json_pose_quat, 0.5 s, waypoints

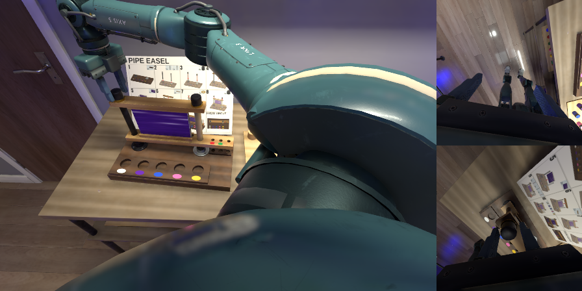R 605 -313 265, -1 0 -100, 12 -99 0, 43. L 376 180 337, 0 0 -100, 0 -100 0, 110. Base. Head -56 48. Camera 73 -65 590, 37 -55 -74, -83 -56 0
{"right": {"position": [0.605, -0.313, 0.265], "rotation": [0.001, -0.998, -0.060, 0.006], "gripper": 0.043}, "left": {"position": [0.376, 0.180, 0.337], "rotation": [0.000, 1.000, 0.001, 0.000], "gripper": 0.110}, "base": [0.000, 0.000, 0.000], "head": [-0.976, 0.840]}

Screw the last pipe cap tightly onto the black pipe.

{"right": {"rotation": [0.001, -0.998, -0.058, 0.006], "gripper": 0.000}}
